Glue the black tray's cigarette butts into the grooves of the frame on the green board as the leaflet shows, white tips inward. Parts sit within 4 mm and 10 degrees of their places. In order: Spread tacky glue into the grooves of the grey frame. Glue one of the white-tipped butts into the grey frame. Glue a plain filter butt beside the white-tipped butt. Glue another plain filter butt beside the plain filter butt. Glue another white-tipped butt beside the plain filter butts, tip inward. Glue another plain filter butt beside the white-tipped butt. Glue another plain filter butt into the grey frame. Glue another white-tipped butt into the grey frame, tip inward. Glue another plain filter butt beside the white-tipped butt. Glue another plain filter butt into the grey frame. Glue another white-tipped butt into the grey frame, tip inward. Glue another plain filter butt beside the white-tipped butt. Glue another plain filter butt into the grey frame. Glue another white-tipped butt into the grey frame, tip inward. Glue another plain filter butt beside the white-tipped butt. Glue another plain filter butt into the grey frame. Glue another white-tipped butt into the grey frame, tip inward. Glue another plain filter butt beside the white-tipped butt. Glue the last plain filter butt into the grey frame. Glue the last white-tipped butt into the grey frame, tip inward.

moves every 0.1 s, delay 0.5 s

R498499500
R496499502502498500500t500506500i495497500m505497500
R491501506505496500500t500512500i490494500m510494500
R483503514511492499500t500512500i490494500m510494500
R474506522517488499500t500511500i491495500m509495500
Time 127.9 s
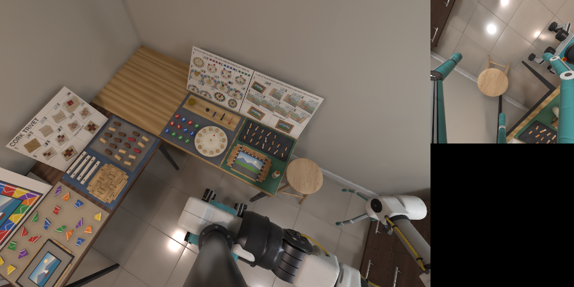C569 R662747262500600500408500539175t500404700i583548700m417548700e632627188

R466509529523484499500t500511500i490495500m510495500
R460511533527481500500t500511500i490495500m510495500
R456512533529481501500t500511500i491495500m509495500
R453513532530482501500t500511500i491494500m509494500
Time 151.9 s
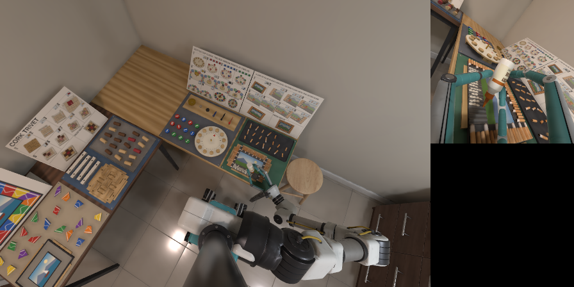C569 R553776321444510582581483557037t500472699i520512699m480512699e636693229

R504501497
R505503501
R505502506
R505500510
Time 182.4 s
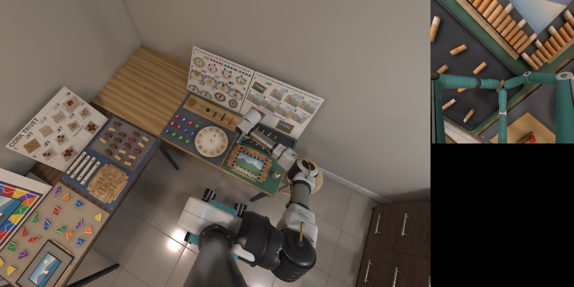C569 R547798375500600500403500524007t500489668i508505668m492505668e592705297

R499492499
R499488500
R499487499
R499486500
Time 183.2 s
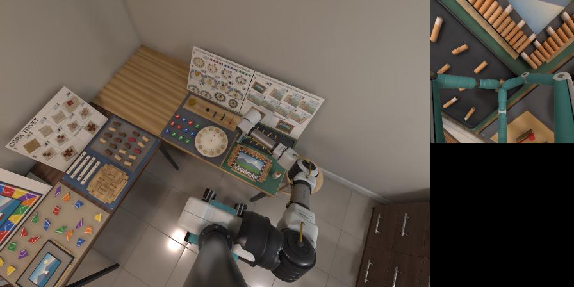C569 R547797374500600500403500524004t500489666i505503667m494504667e592704296

hold
hold
R496494493500501501500
R493488484500503502500
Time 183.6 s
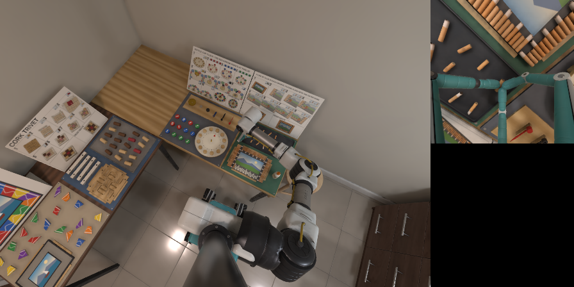C569 R547792375500600500403500524004t500489666i505503667m494504667e593703297

R487483466501505505500
R482481450502507508500
R476484434503509510500e538515454
R472488426504510511500e537518446
R471494424504510511500e532520443
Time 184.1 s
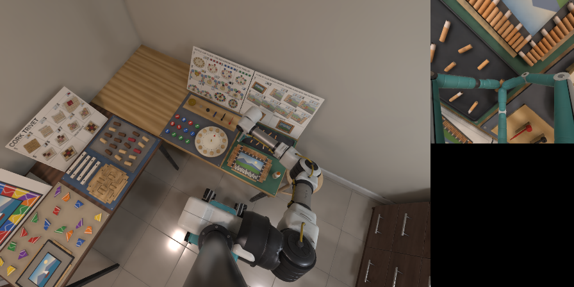C569 R546792374499600500403499524004t500489666i505503667m494504667e594703296

R471499426504510511500e525521442
R474507435503509510500
R478515446503508509500
R484522461502505506500
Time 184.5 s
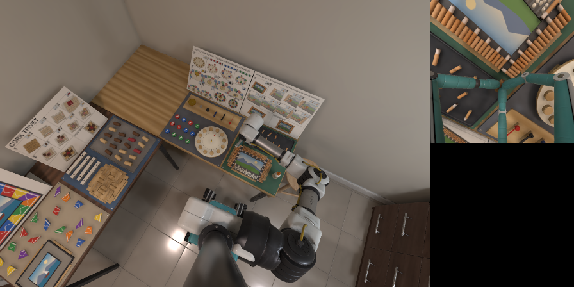C569 R541786360492600503405492531004t500489666i505503667m494504667e604706286

R489526475501503504500
R493523487
R496518494500501501500
R498510497
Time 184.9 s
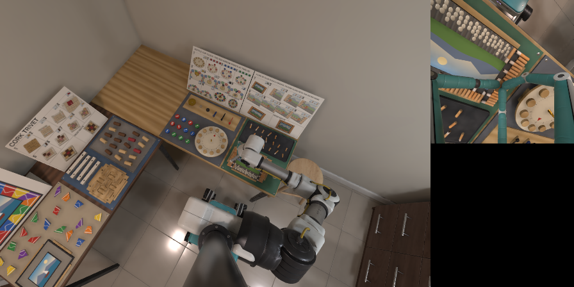C569 R531785337481598510411479541004t500489666i505503667m494504667e612713269

hold
hold
hold
hold
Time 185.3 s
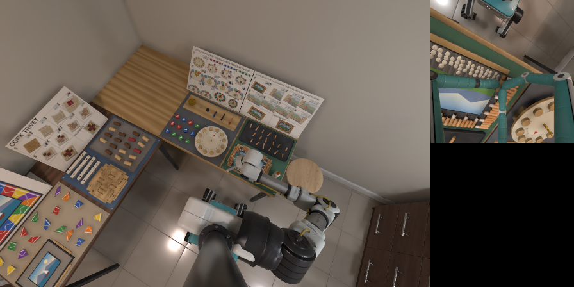C569 R527793327476596513415473545004t500489666i505503667m494504667e613718259

hold
hold
R500500500
hold
hold
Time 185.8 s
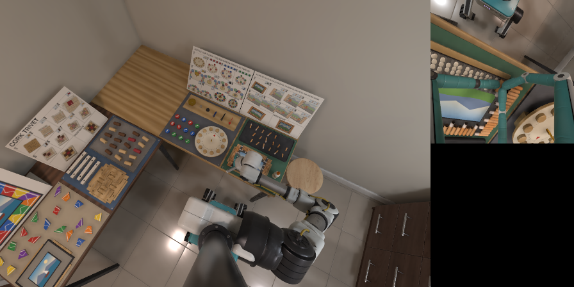C569 R527796327475596513415472545004t500489666i505503667m494504667e612719257

Rt500503500i497498498m503498498
Rt500500501i501500499m499500499
Rt500497501i506503500m494503500
Rt500496500i508504500m492504500
R498499500i508504501m493503501
Rm496502501
R499495500t500500501i503501501
R500489501i500499500
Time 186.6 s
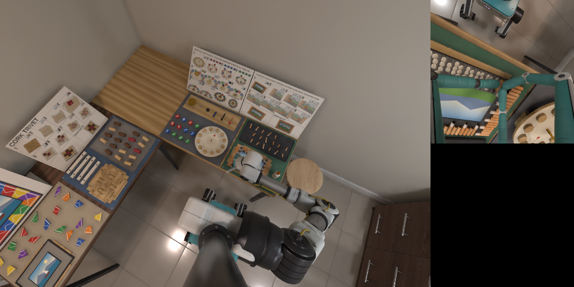C569 R527796327476596513415472545004t500488667i506504667m494504667e612719257

R505480508500501498500i499499500
R512471519499501496500
R521471534497502494500i499500500m501500500
R531478548495503492500
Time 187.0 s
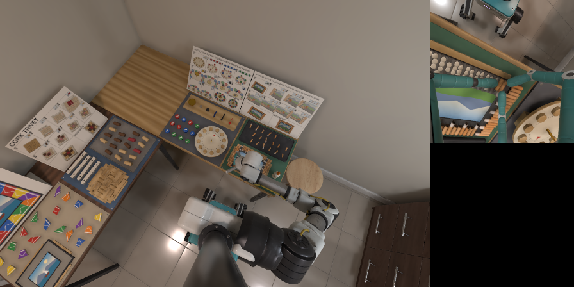C569 R527796327475596513415472545018t500485667i514508667m487507667e612719257

R537488557494504491500
R540495561494504490500
R540500561494504490500
R539504558495504490500
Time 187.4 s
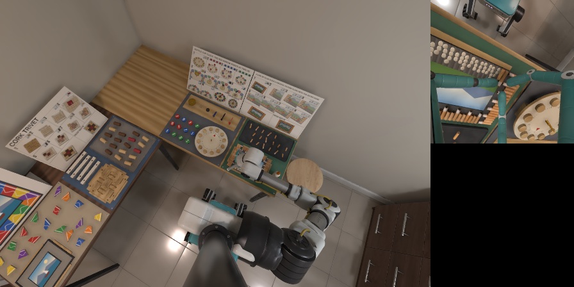C569 R530789331478597513415475546019t500485668i514507668m486508668e613717260

R535508551495504491500
R529512542496503493500e482488531
R521513532497502495500
R514512521499501496500
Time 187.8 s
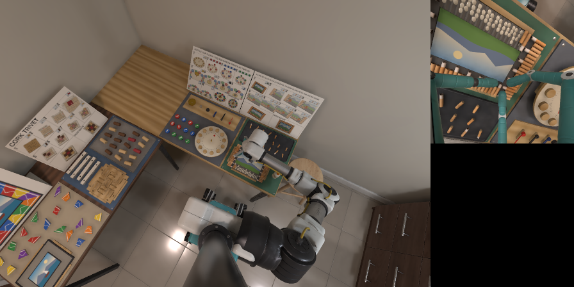C569 R543786349488599507415486551018t500485668i513508667m487508668e611711273

R508508512500501497500
hold
R501501502
hold
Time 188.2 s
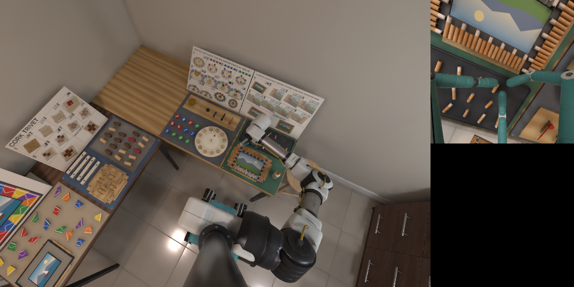C569 R555789364497600501416497554018t500485668i513508667m487508668e605706285

hold
hold
R497503500500499500500
R495507501500498500500
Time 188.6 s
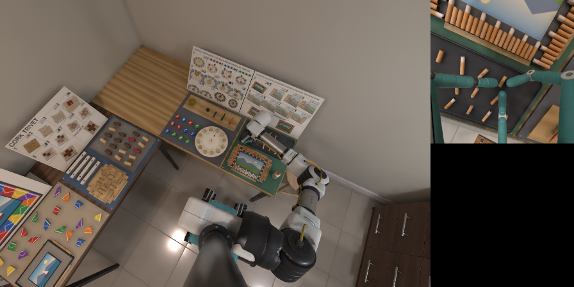C569 R558792369500600500417500555018t500485668i513508667m487508668e602705289

R495511501
R496512501
R497510500
R498507500
hold
